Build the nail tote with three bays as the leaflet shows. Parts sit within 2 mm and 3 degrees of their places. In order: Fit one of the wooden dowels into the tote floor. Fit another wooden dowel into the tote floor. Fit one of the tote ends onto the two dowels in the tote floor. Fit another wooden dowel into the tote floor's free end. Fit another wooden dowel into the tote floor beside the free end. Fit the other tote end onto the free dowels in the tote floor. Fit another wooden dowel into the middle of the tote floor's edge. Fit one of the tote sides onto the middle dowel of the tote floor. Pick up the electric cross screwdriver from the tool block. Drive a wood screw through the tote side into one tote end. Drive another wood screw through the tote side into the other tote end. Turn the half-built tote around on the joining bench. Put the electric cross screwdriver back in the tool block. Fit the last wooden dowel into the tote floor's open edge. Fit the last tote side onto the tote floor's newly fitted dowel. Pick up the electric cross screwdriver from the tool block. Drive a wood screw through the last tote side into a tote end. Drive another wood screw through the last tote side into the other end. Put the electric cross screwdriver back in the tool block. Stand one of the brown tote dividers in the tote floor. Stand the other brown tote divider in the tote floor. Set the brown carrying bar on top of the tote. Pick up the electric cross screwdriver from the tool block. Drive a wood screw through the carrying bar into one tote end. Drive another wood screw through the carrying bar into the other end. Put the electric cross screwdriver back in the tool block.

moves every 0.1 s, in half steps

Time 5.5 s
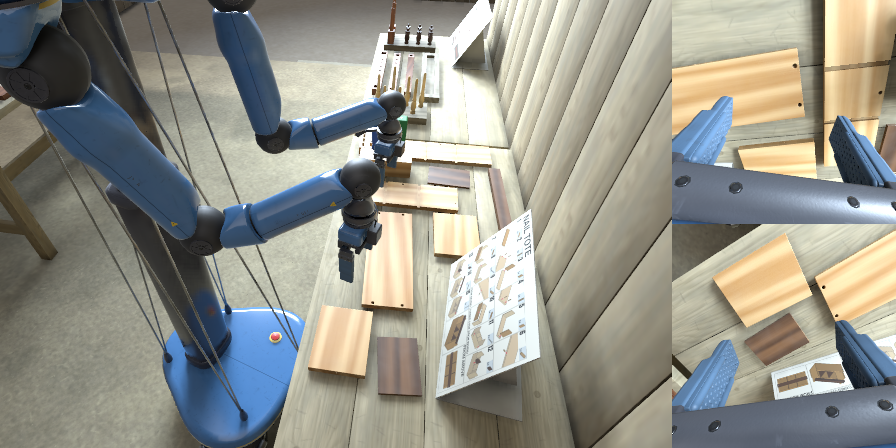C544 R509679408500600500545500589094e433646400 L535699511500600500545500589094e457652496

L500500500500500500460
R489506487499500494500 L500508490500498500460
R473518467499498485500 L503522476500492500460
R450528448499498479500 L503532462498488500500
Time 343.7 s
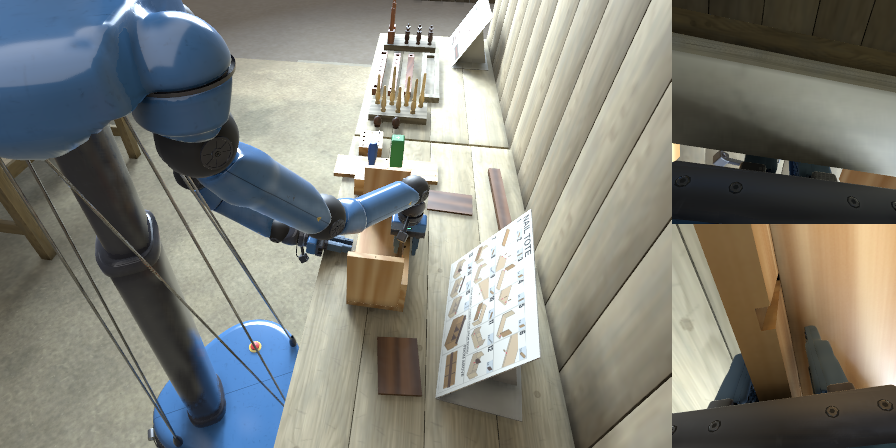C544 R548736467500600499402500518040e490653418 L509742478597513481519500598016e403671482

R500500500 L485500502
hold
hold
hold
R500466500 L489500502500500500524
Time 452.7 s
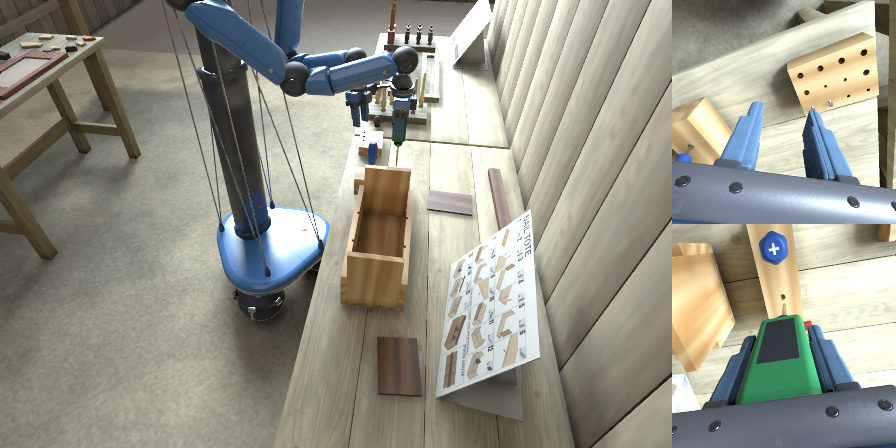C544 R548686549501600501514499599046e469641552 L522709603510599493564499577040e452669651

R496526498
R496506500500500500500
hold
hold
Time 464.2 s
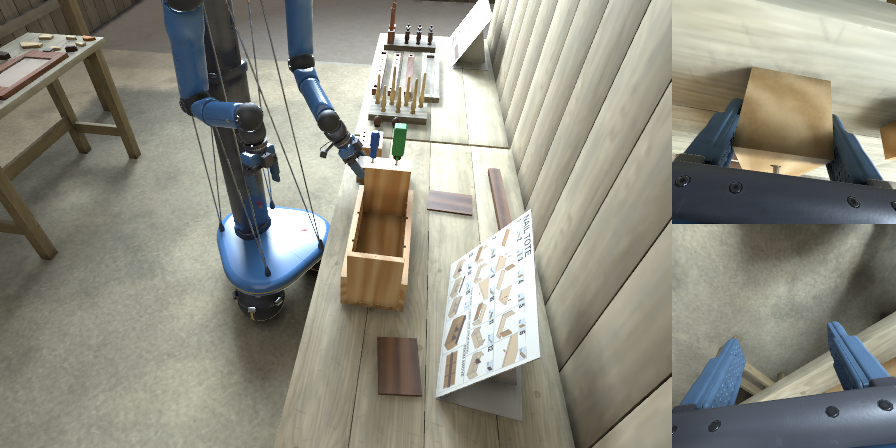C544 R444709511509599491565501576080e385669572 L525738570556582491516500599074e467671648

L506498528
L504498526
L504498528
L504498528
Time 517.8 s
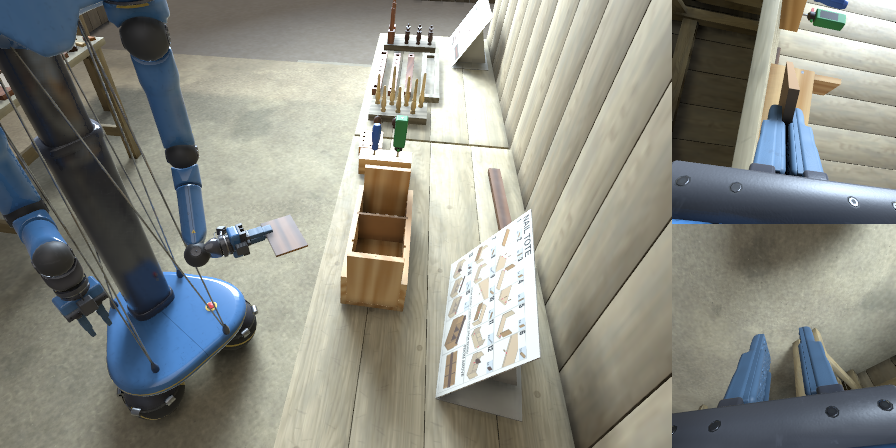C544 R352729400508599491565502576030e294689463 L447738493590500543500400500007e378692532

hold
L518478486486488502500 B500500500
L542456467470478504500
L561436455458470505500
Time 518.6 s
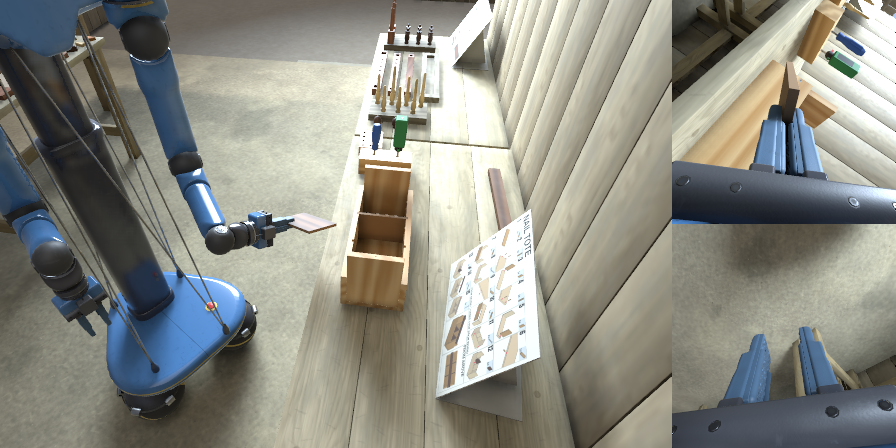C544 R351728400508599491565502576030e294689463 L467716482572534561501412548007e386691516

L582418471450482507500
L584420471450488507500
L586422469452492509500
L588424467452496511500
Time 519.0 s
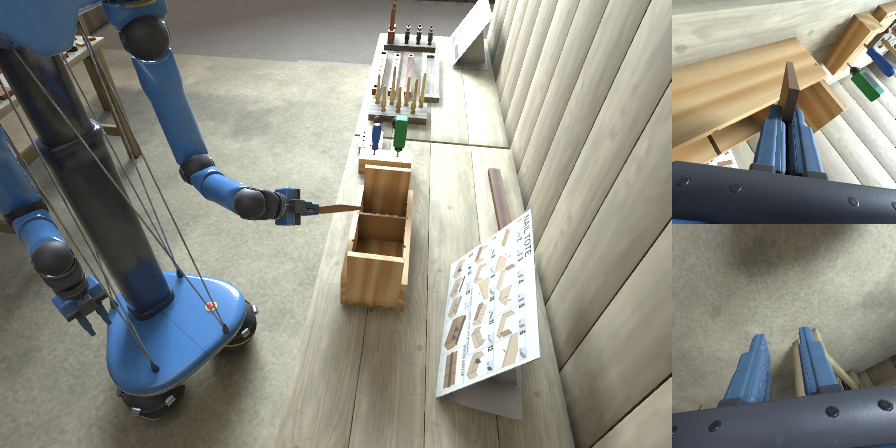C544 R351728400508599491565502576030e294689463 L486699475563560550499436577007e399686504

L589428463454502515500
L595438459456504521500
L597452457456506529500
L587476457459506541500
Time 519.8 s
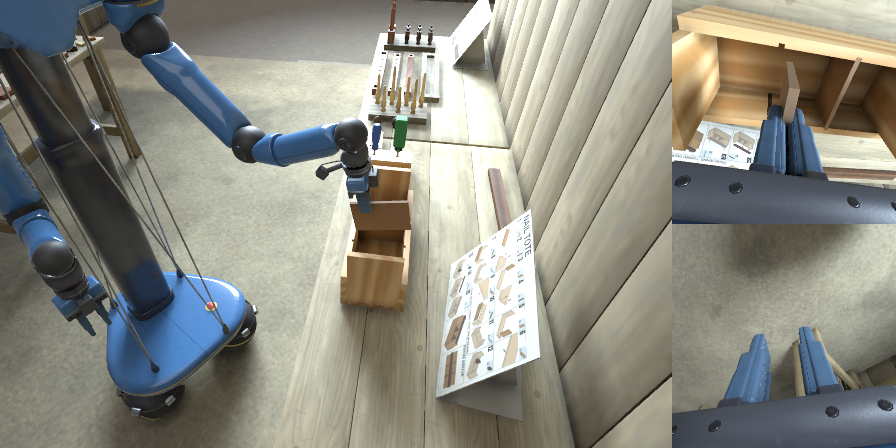C544 R351728400508599491565502576030e294689463 L517688460514599502518496598007e443657494

L496542498492500516500
L494530498
hold
hold
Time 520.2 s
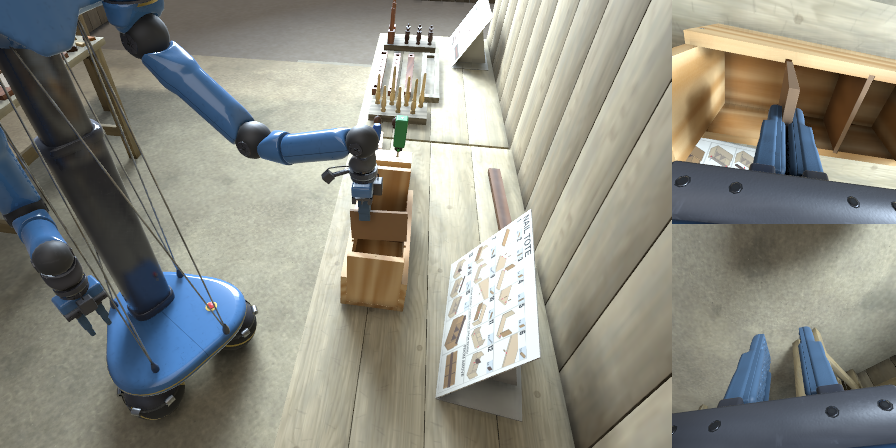C544 R351728400508599491565502576030e294689463 L517693459507600498518500598007e444656495

L500500500
hold
L502506500
L504512498502500500500
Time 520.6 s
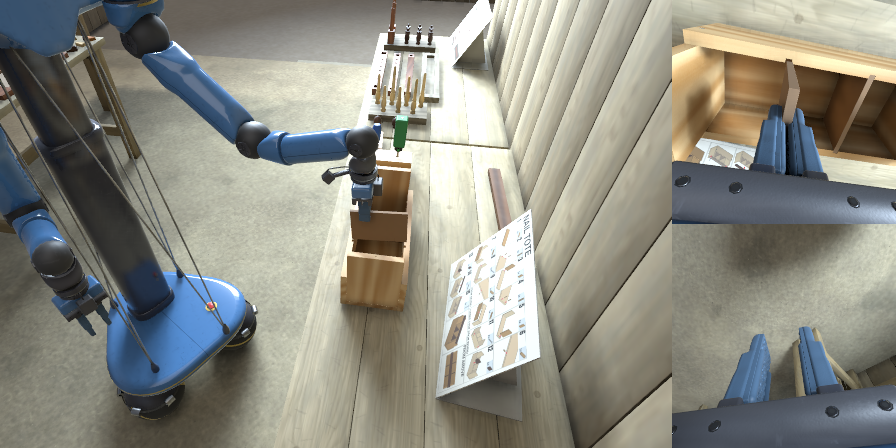C544 R351728400508599491565502576030e294689463 L517694459507600498518500598007e444656495

L502514498
L500510498
L498506500
L500504502
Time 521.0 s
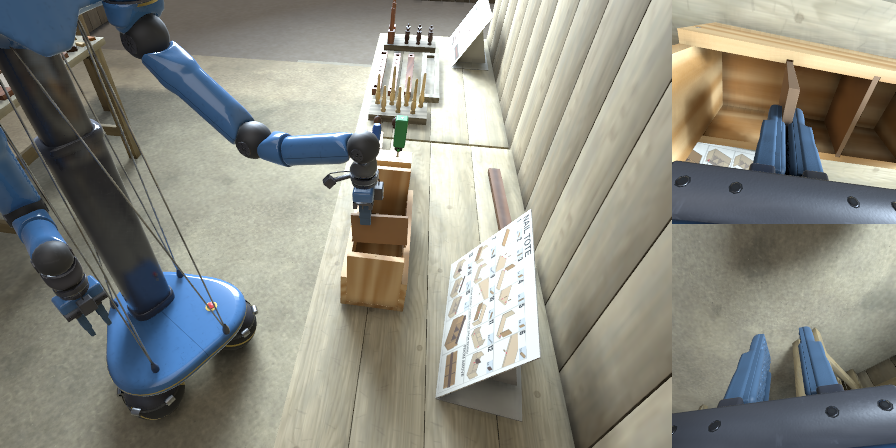C544 R351728400508599491565502576030e294689463 L517697459507600499518499598007e444656495

hold
L500500500
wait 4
L498498500
hold
hold
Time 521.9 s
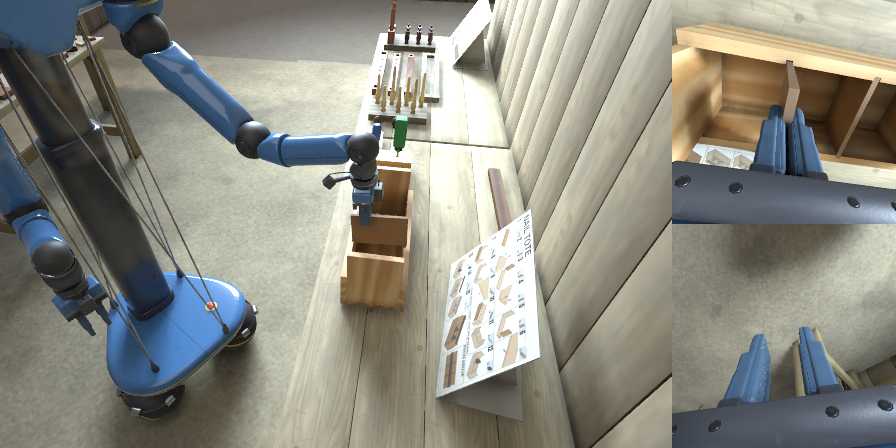C544 R351728400508599491565502576030e294689463 L517697459507600499518499598007e444656495

hold
L498498500500500502500
L498500500500500506500
L500500500500500506500
L502500500502500506500
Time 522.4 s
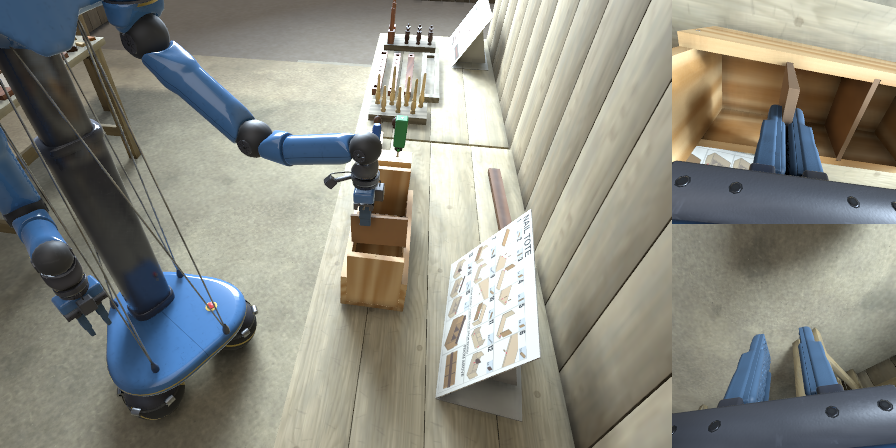C544 R351728400508599491565502576030e294689463 L517697459504600499518500598007e445654495

L502500500502500506500
L502500500500500506500
L500500500500500504500
L500498500500498502500
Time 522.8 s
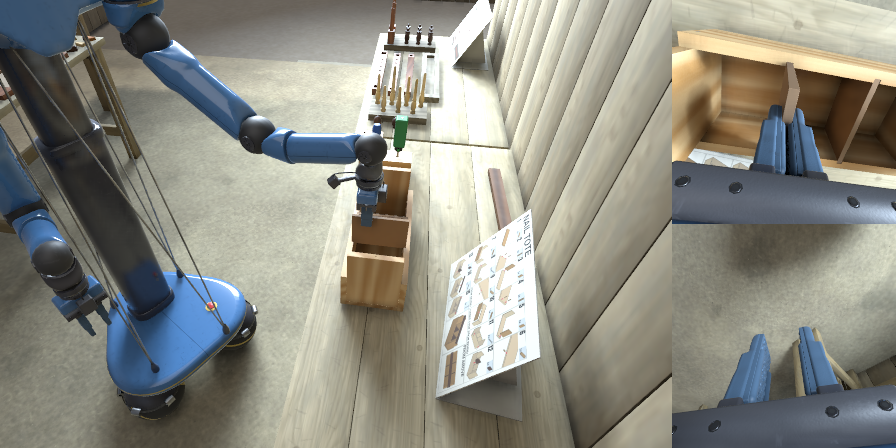C544 R351728400508599491565502576030e294689463 L518698459500600500518500598007e447651494

hold
L498498502500498500500
L498498502500498500500
hold
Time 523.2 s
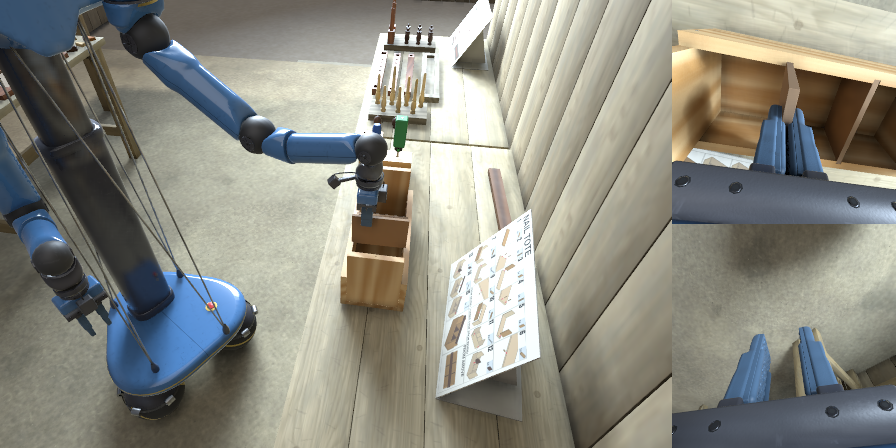C544 R351728400508599491565502576030e294689463 L518698459500600500517500599007e447651494

hold
L500512500
L500528500500500502500
L500540500
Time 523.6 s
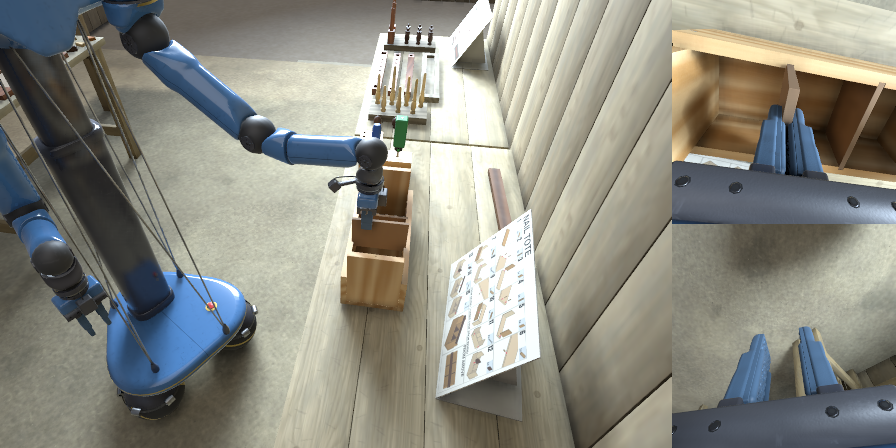C544 R351728400508599491565502576030e294689463 L518702459499600500517500599007e447651494

L500548500500502500500
L500552500
L498552500
L498552500
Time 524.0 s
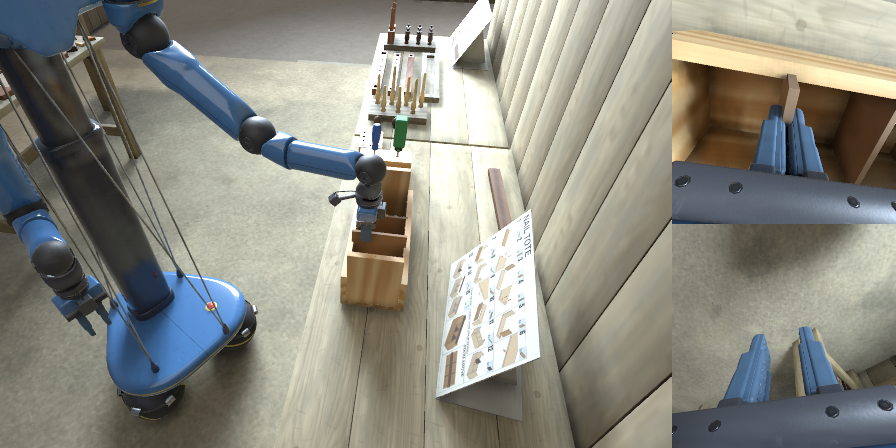C544 R351728400508599491565502576030e294689463 L518714459500600500518500598007e447652494

L500550500
L500544500
L498534500
L500518500
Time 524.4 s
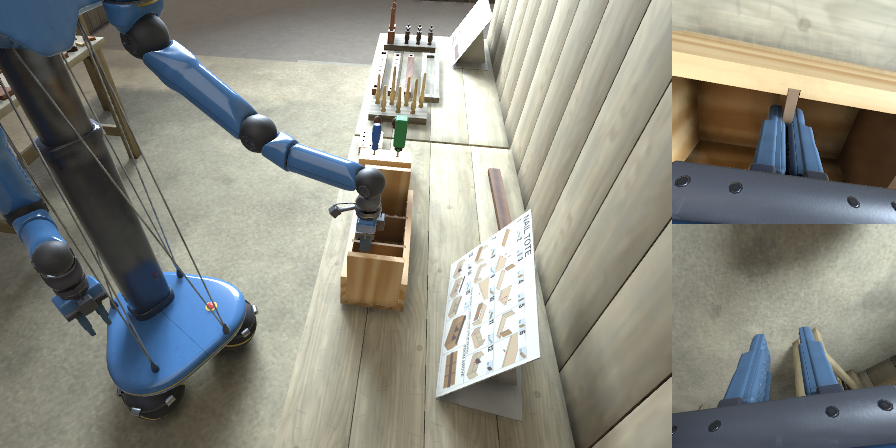C544 R351728400508599491565502576030e294689463 L518722459499600500518500598007e448650494

hold
hold
hold
L500502500500500500523
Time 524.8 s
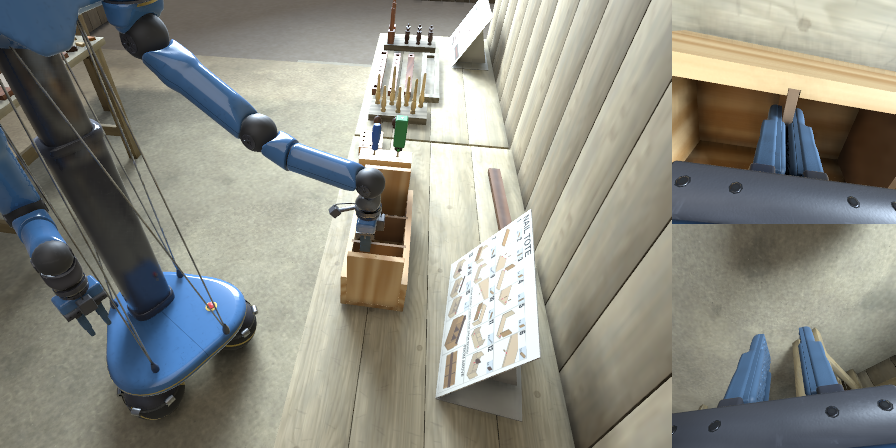C544 R351728400508599491565502576030e294689463 L518722459499600500518500598007e448650494

L500500500
hold
hold
hold
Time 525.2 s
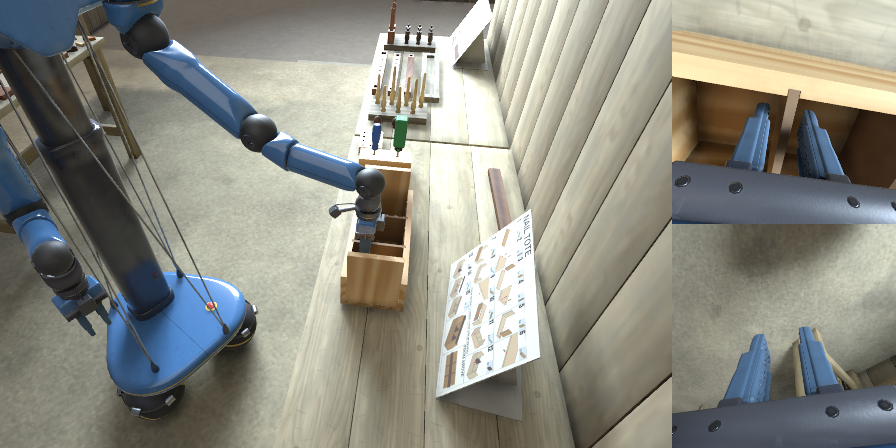C544 R351728400508599491565502576030e294689463 L518723459499600500518500598030e448650494

hold
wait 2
L500492500
L500464500
L498436502500496498500
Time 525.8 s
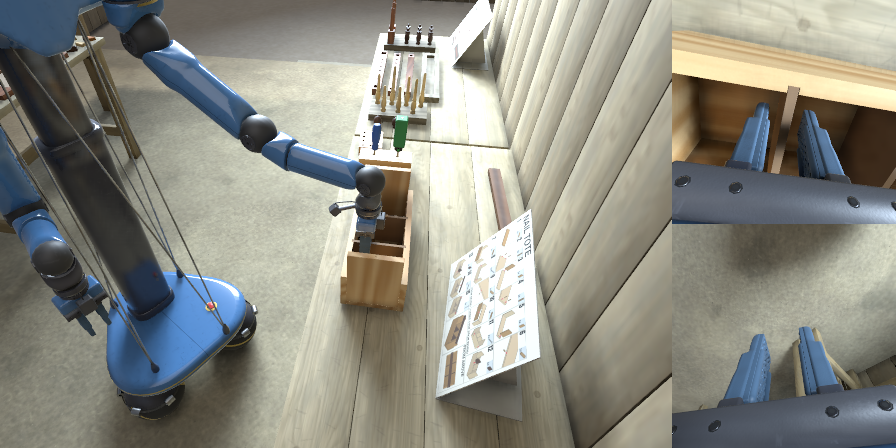C544 R351728400508599491565502576030e294689463 L518719459500600500518500598030e447651494

L500420508494484494500
L500418518488472488500
L491434536486460484500
L479456554486454480500
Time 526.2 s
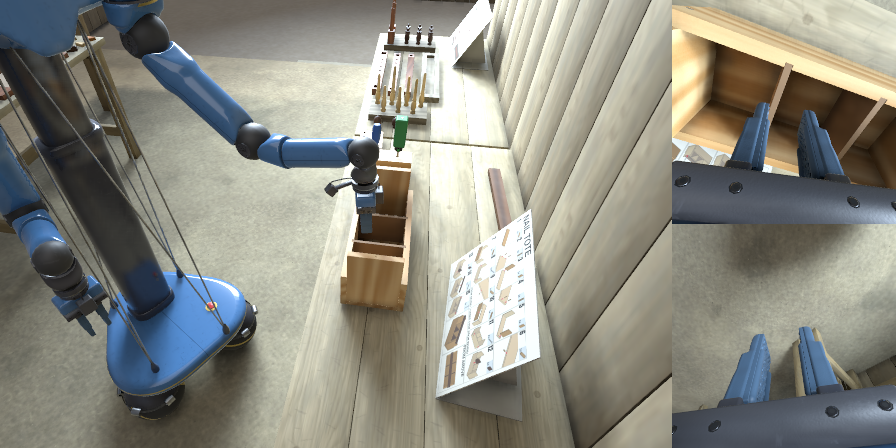C544 R351728400508599491565502576030e294689463 L518703463509599494499507600030e441661499

L469476574486448480500
L461494593484444480500
L458506605484444480500
L458512611484446484500
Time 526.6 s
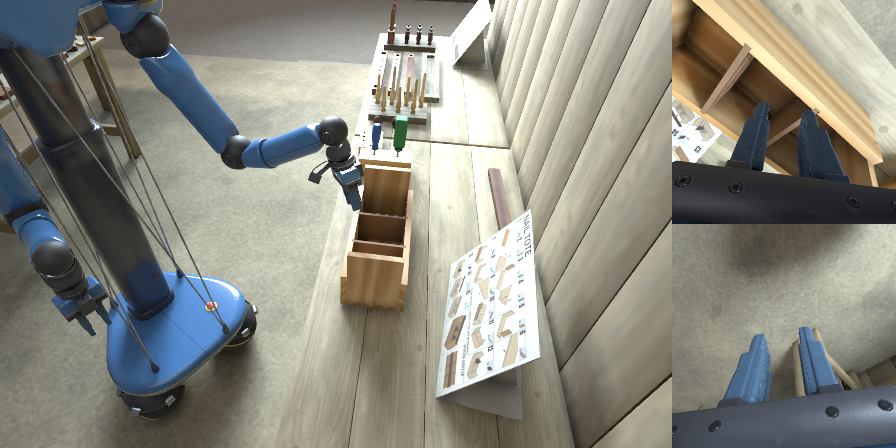C544 R351728400508599491565502576030e294689463 L510700482528595489462521590030e425678512

L460512613484446486500
L460512613484448488500
L462508611482450490500
L466504611478450490500
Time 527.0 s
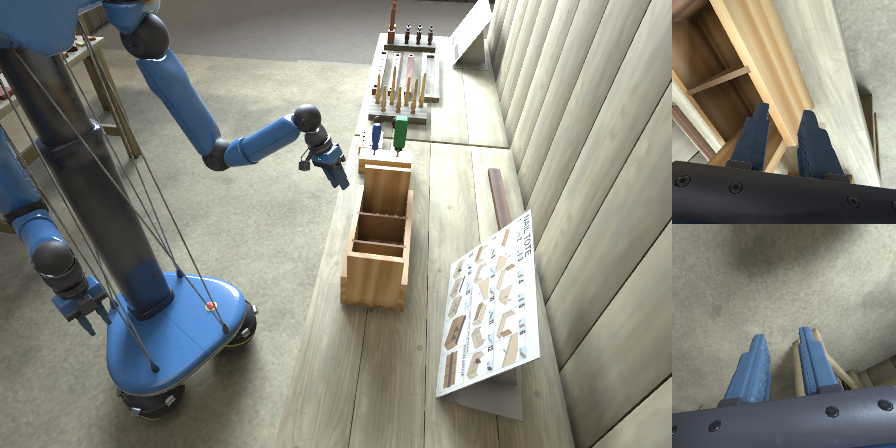C544 R351728400508599491565502576030e294689463 L501702506541591490434537565030e408687523

L468500613476450490500
L468496613474452492500
L474490600474456492500
L481488580478466494500
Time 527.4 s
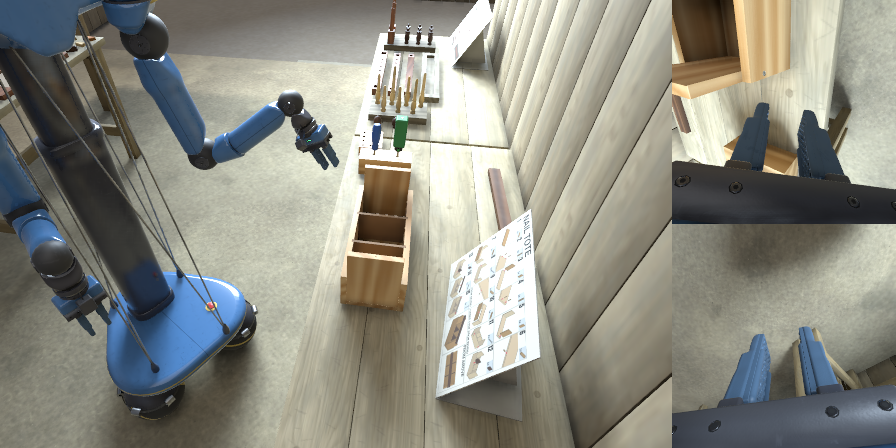C544 R351728400508599491565502576030e294689463 L494701530551586489419552528030e395690530

L489492550486478496500
L494498520494490498500
hold
hold
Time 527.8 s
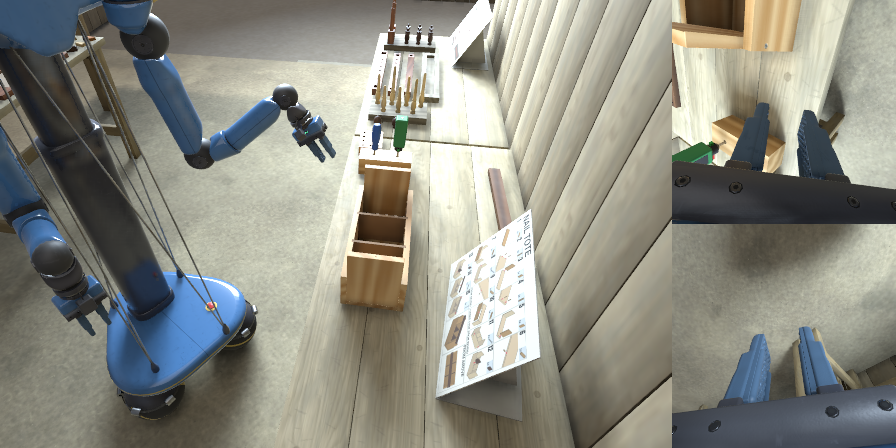C544 R351728400508599491565502576030e294689463 L493700537553584488418555517030e393691531

hold
hold
hold
B502504499
B506511496
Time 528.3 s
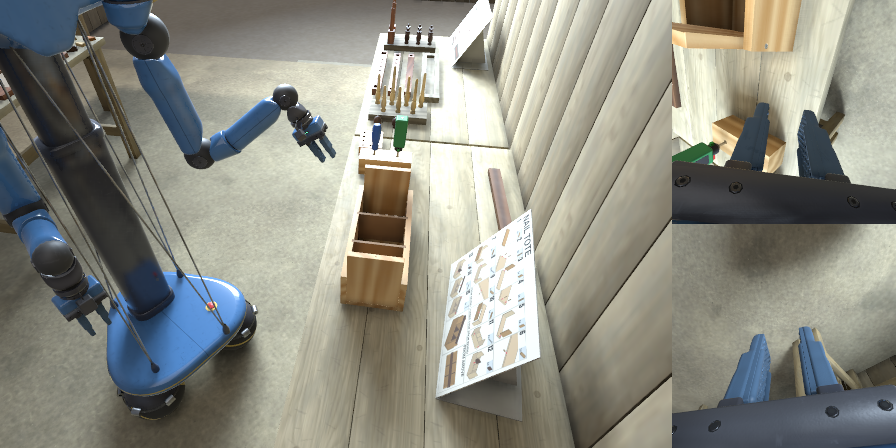C544 R351728400508599491565502576030e294689463 L493700537553584488418555517030e394691531

B511519493
B515527490
B518535488
B522541486
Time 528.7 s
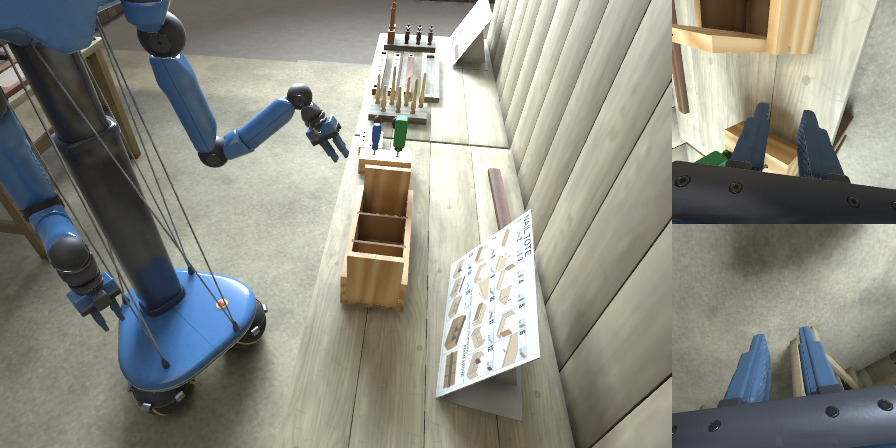C544 R360728404508599491567501574030e305689469 L506700536553584487419555519030e406691533

B525546483
B528550481
B529553480
B531557480
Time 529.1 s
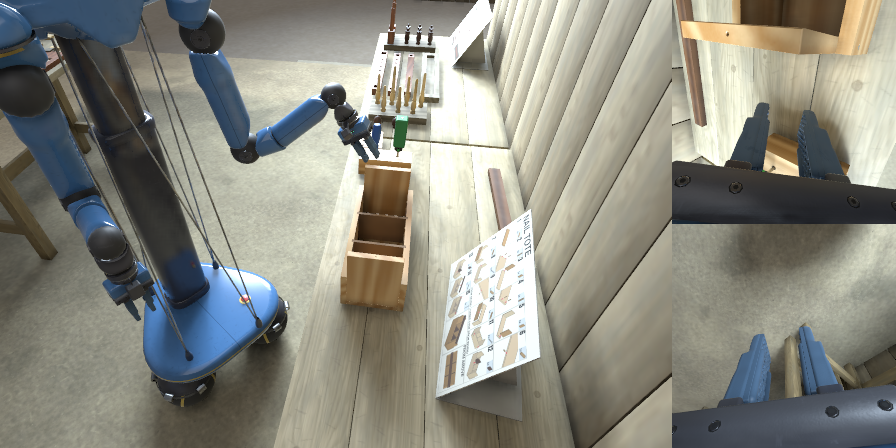C544 R378728411507599490571502570030e327689479 L531700535552584484420555524030e432691538

B533559479
B534560478
B533560478
B532559478
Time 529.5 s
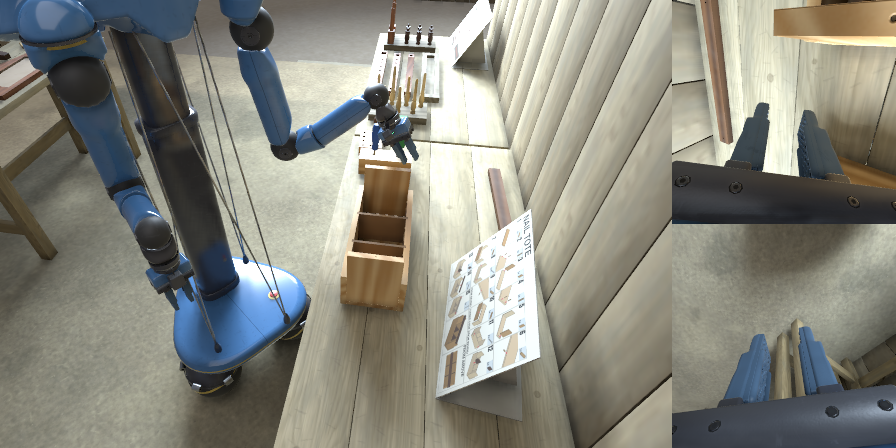C544 R401728419506599490576502565030e354689489 L562700532551584480421554529030e462691541

B532557479
B530554480
B527550482
B524545484
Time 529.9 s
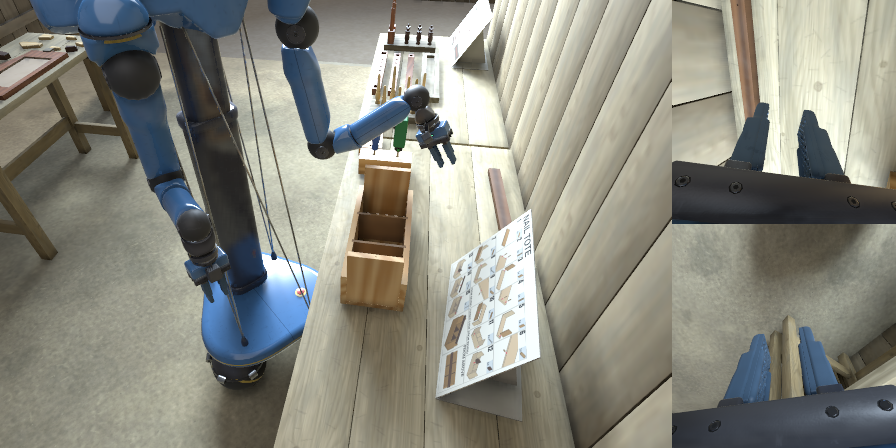C544 R422728424506599489580502560030e379689497 L589701527549584477423554534030e490691542

B522539486
B518533488
B514526490
B510518493
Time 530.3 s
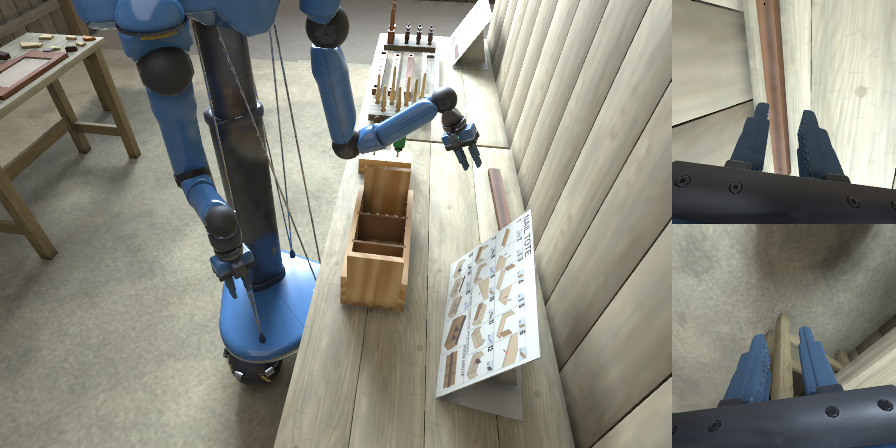C544 R435728426505599489582502557030e395689501 L606701523548584475424554537030e508691542

B506511496
hold
hold
hold
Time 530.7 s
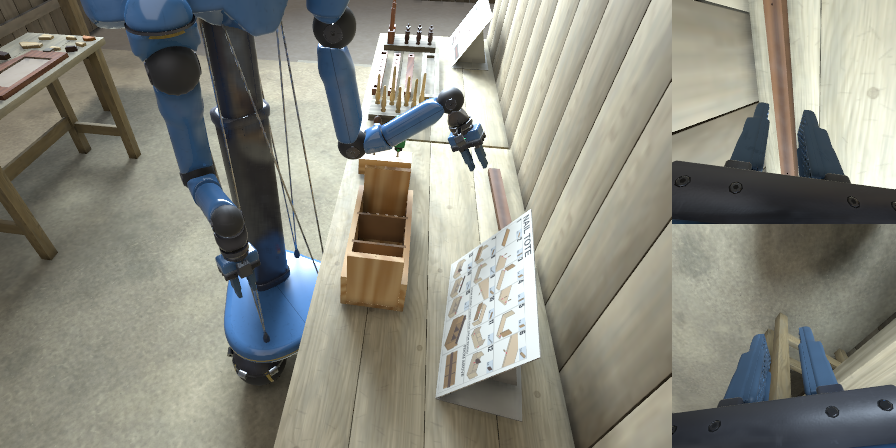C544 R437728427505599489582502557030e398689502 L609700522548584475425554537030e511691542

hold
hold
hold
hold
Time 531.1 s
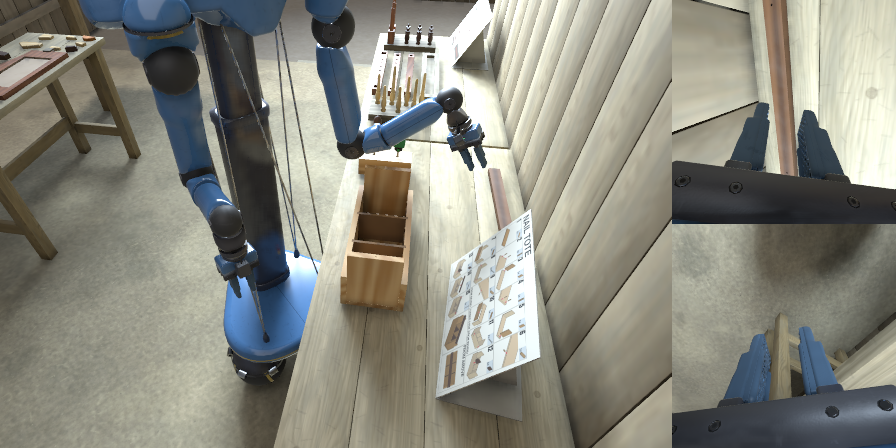C544 R437728427505599489582502557030e398689502 L609700522548584475425554537030e511691542

hold
hold
L518520512495496512532
L540542524491490526500
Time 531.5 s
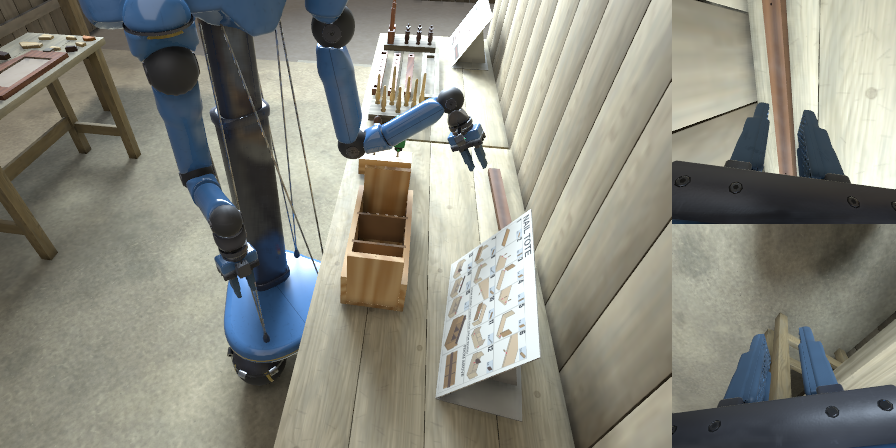C544 R437728427506599489582502557030e398689502 L610702523546585474423552536030e513690542

L560562529488484539500
L570572526490480546500
L569570516498484546500
L566566504505490540500
